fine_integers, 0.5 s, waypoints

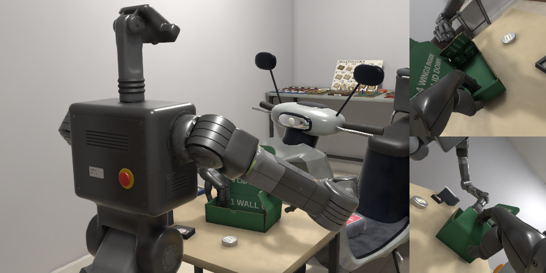R 471 -161 872, 5 70 -71, -19 70 68, 60, tips 15 9 124, 24 84 125, 6 85 126, -10 40 66, -21 39 60. L 451 69 815, 1 0 -100, -10 100 0, 5, tips 15 -32 124, 24 -52 124, 6 -52 124, -10 -40 63, -22 -39 59. Base. Camera -787 -795 1407, 79 58 -22, 58 -81 -4
47098,-16131,87181,-2436,27859,11394,6030,1484,899,12391,2371,8362,12497,637,8498,12557,-966,4014,6581,-2105,3856,5962,45116,6925,81458,-1567,31308,-6,517,1491,-3153,12419,2354,-5162,12446,570,-5176,12435,-1000,-4036,6338,-2151,-3876,5879,0,0,0

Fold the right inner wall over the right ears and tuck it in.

46675,-12417,83976,-2296,28344,9861,6040,1492,908,12393,2374,8456,12598,635,8467,12484,-971,4023,6539,-2075,3859,5961,45125,7012,81139,-1617,31375,54,0,1991,-7053,10419,1882,-3450,11634,416,-3538,11393,-995,-4146,5832,-2042,-3977,5482,6,-10,-2
